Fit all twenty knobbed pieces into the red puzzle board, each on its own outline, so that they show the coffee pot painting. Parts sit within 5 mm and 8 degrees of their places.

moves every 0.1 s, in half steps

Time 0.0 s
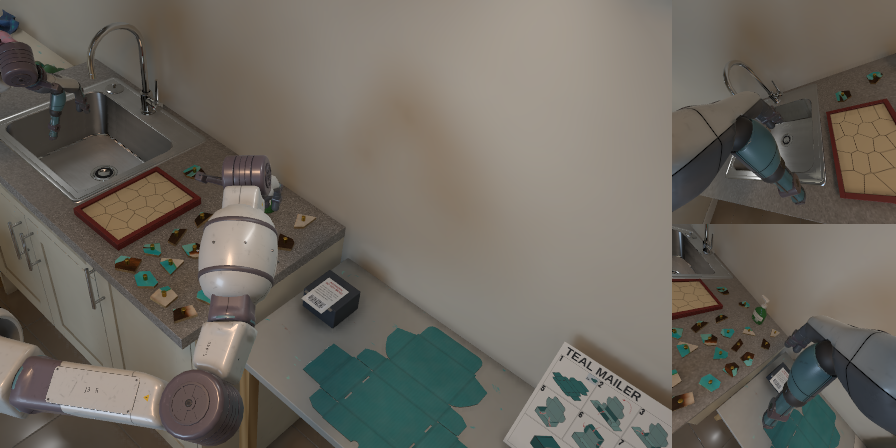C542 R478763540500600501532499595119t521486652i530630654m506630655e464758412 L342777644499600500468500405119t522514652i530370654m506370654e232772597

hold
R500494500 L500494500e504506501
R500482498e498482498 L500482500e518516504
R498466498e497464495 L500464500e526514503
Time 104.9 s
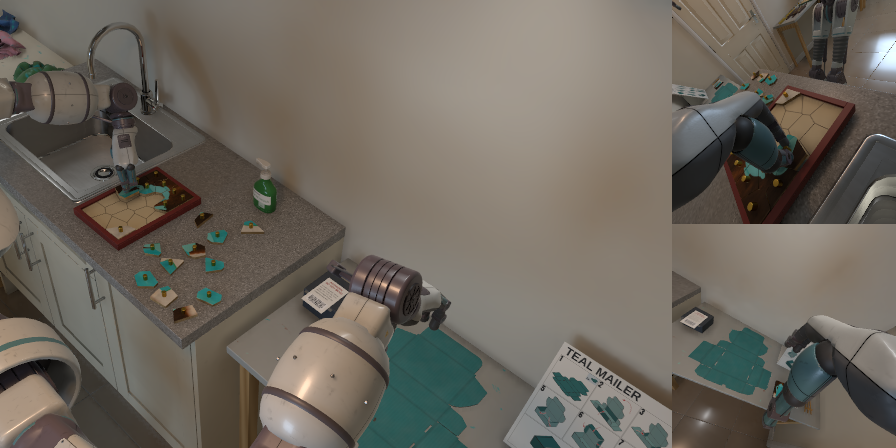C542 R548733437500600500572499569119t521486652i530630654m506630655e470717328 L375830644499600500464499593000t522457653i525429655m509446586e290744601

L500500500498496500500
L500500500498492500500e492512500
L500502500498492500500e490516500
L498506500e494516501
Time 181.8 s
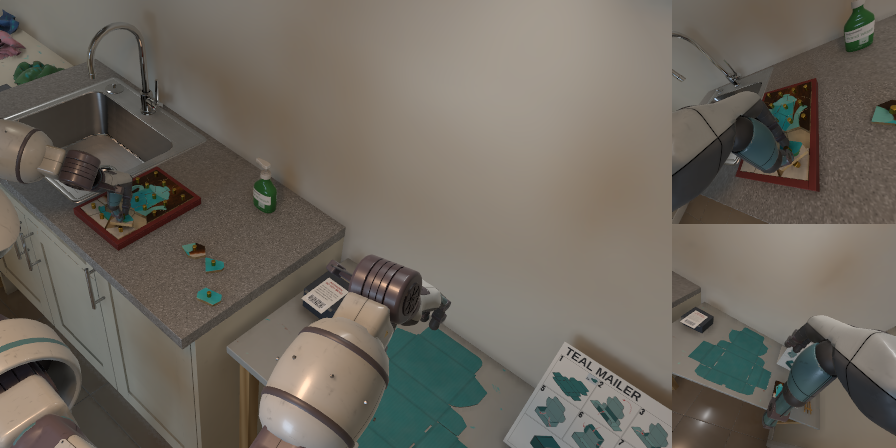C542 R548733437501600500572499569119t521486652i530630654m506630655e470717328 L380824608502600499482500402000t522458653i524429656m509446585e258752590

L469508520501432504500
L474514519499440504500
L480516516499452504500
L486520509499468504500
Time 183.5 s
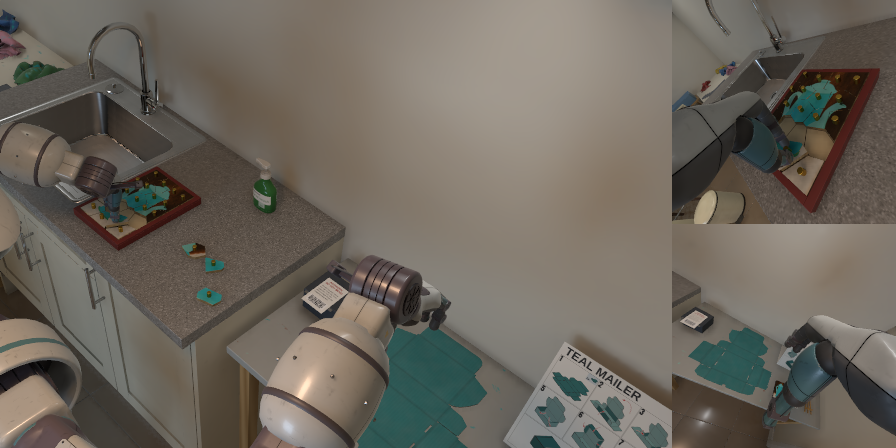C542 R548733437500600500572499569119t521486652i530630654m506630655e470718328 L374830612500600501524501403000t522457653i524429656m509446585e267754595

L500500498504512501500
L500500498504508501500
L500504500502504500500
L500506500
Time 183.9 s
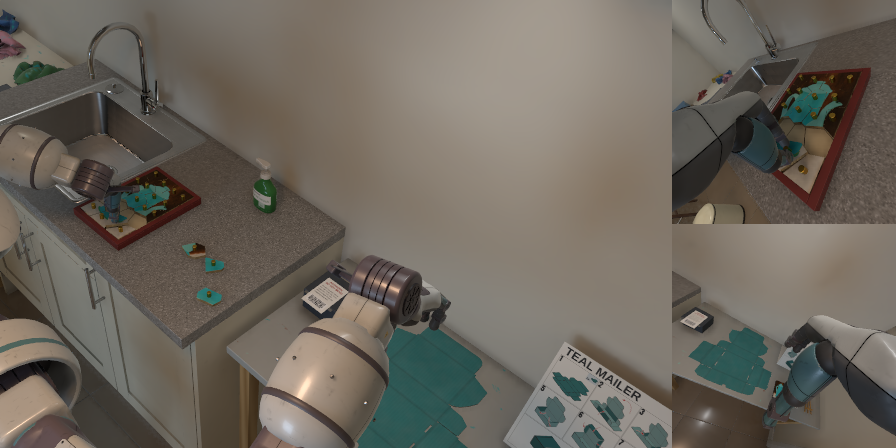C542 R548733437500600500572499569119t521486652i530630654m506630655e470718328 L374830612500600503518503402000t522457653i524429656m509446585e266754594

L500508500
L498508500
L496508497
L497506495
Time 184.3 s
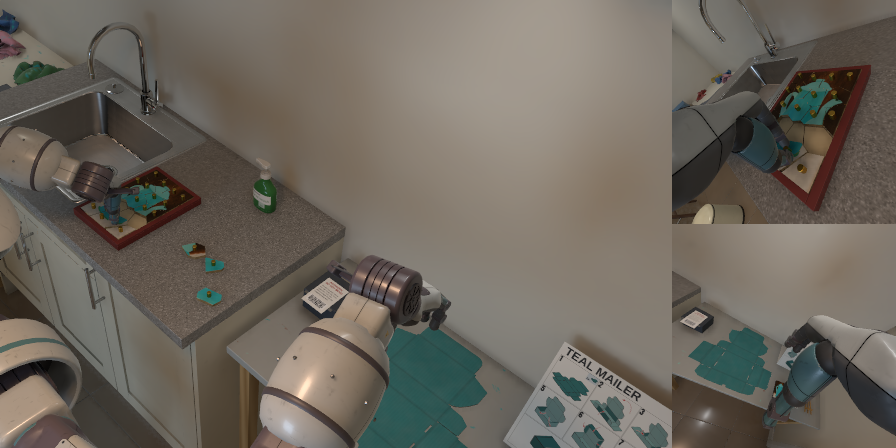C542 R548733437500600500572499569119t521486652i530630654m506630655e470718328 L374832612500600503518503402000t522457653i524429656m509446585e266754594

L499504496
L500504498
L500504500
hold
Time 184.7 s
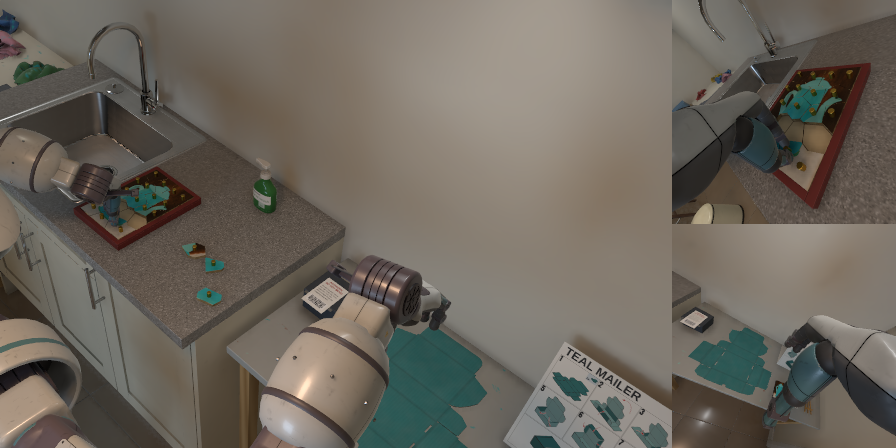C542 R548733437500600500572499569119t521486652i530630654m506630655e470718328 L374833611500600504518504402000t522457653i524429656m509446585e266755594

hold
Lt500497499i500504499
Lt500499500i500501500
Lt500501500i500499500
hold
Lt500501500i500499500
L500500500t500501500i500499500
L500494500t500504500i500497500
L502484500500502500500t500508500i499492500m500500502
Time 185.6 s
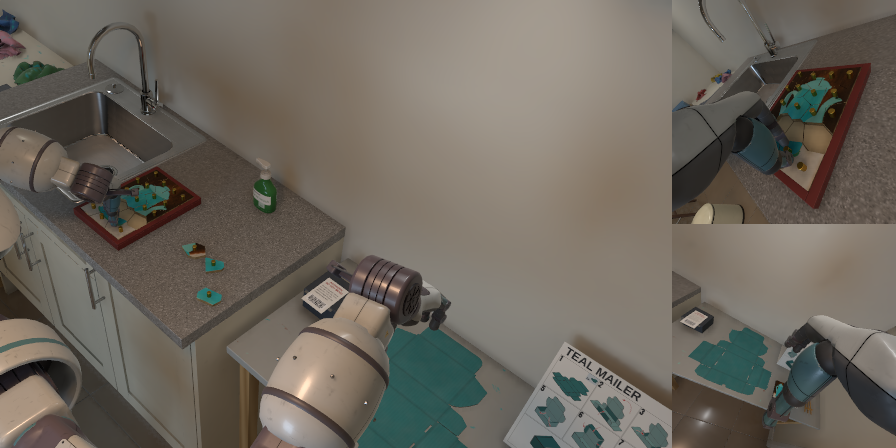C542 R548733437500600500572499569119t521486652i530630654m506630655e470718328 L373832611500600503518503402004t521461653i524426656m509446585e266755594

L513470497500506500500t500509500i499490499m500500505
L528464492500510500500t500506500m500500506
L557472483500518500500t500501500m500500503e540488516
L579488475498526500500m500500502e557488522
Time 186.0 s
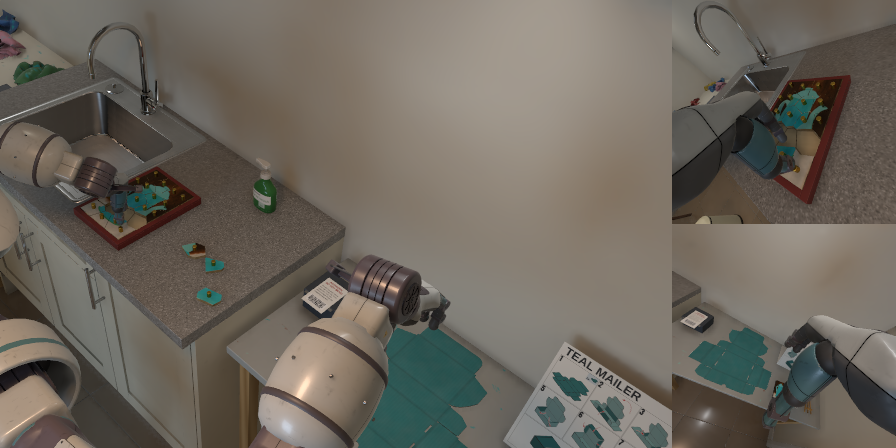C542 R547733437501600500572499569119t521486652i530630654m506630655e470717329 L382826609500600503508503400015t521467653i523417655m509446591e269753595

L591498474498530500500m500500502e567492524
L593500474498530500500t500499500e565494524
L591500474498530500500i500501500e569496520
L590498472498530500500e568494518
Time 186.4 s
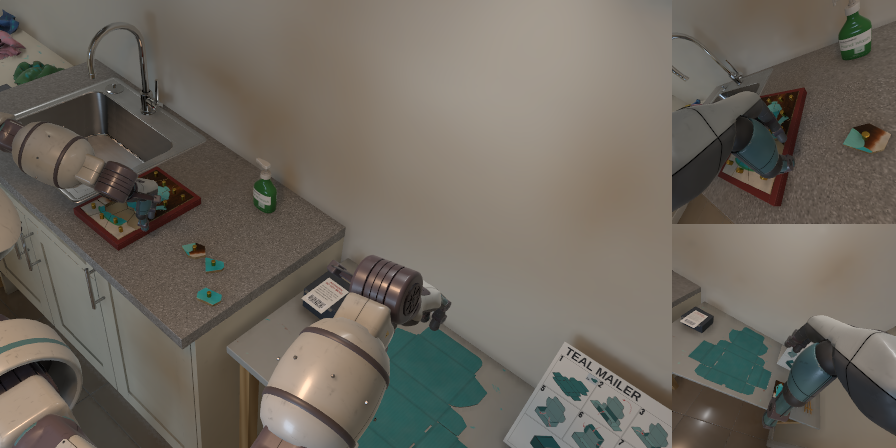C542 R548733437500600500572500569119t521486652i530630654m506630655e470718329 L401826603500600502486502401014t521466653i523417655m509446593e284751600

L590498472498530498500
L590502472498530498500
L591502474498530498500
L589506475498530500500e565498509
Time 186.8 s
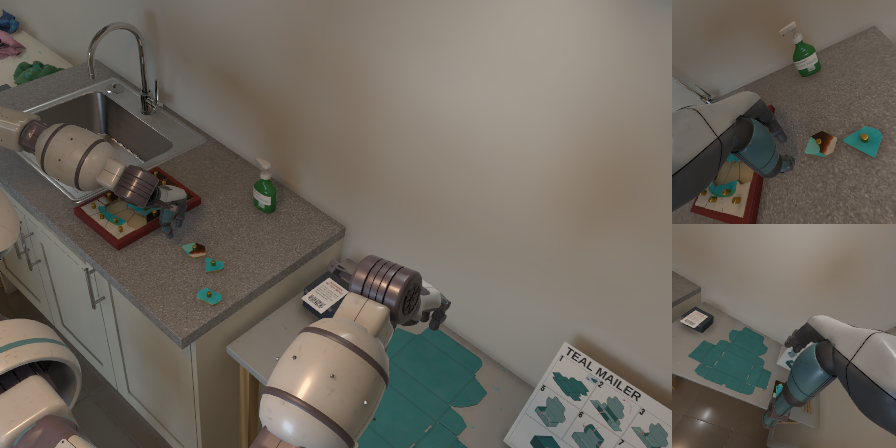C542 R548733437501600500572499569119t521486652i530630654m506630655e470717329 L420826597500600501465501406014t521466653i523418655m509446593e298751603

L576516479498526500500e560498506
L561526482500520498500
L537530489500512498500
L515528495498506498500
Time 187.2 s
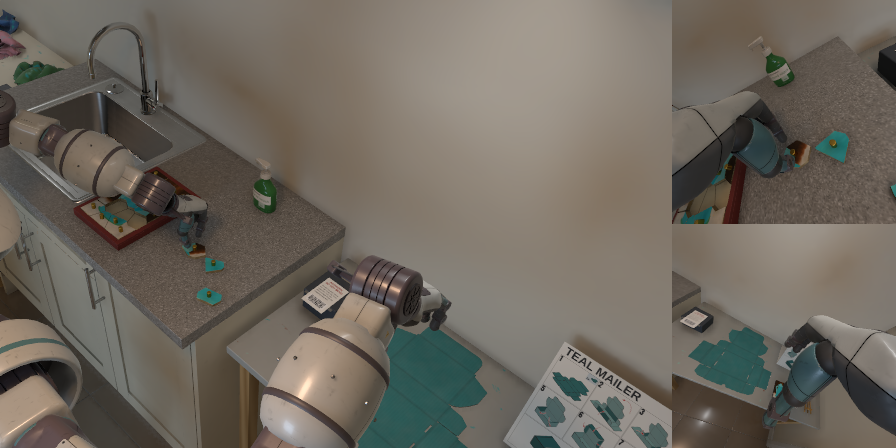C542 R548733437500600500572499569119t521486652i530630654m506630655e470717328 L431831593499600500453500412014t521466653i523418655m509446593e310752604

L502520498498502498500
L500510500
hold
L500502500
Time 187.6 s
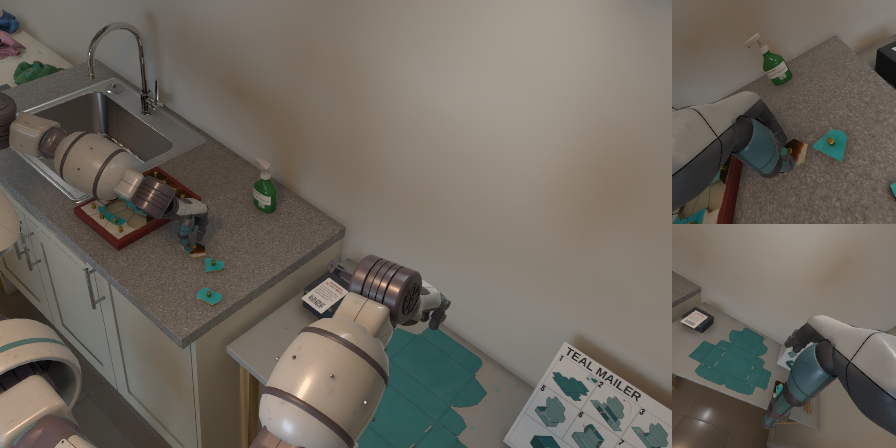C542 R548733437501600500572499569119t521486652i530630654m506630655e470718328 L431833593501600500453500412014t521466653i523418655m509446593e310754604

hold
hold
hold
L498506502t500498500i500501500
L498514502t500494500i500505500
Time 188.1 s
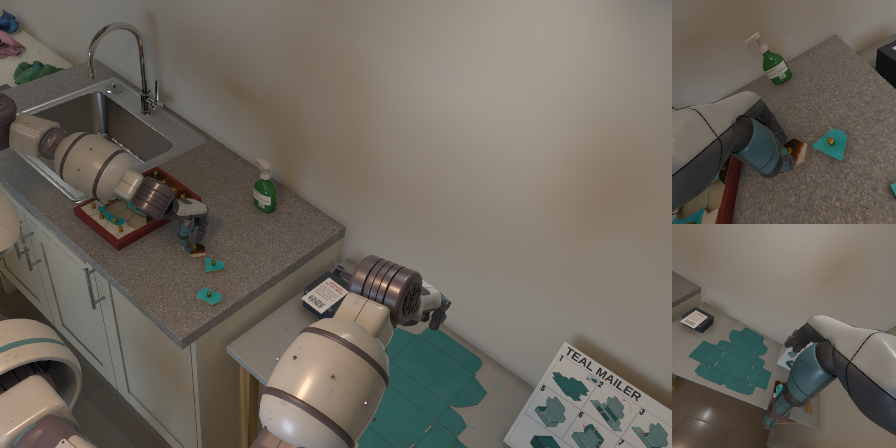C542 R548733437500600500572499569119t521486652i530630654m506630655e470718328 L431834593501600500453500412012t521465653i523419655m509446593e310754604

L500520502502500502500
L500518500t500495500i500505500
L500514500t500495500i501505500
L500508500t500495500i501505500
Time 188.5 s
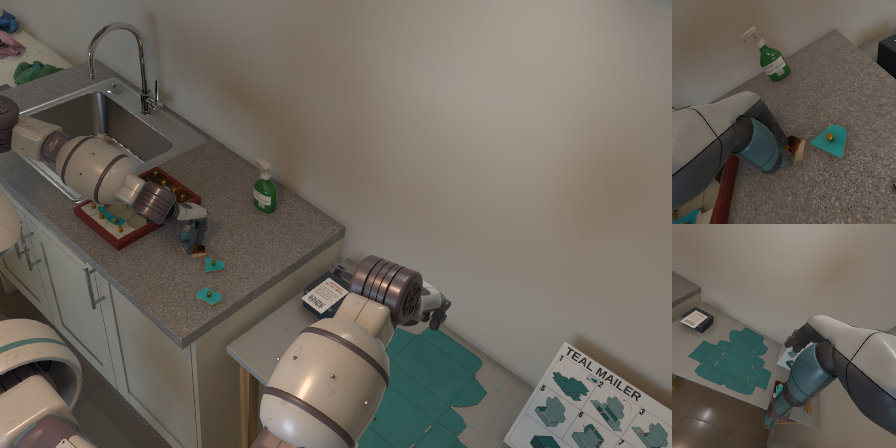C542 R548733437500600500572499569119t521486652i530630654m506630655e470718328 L431838593499600500453500412002t522458654i524425655m509446593e310756604

L500504500t500495500i501505500
Lt500495500i501505500
Lt500498499i500502499
Lt500497498i500504498m500500497
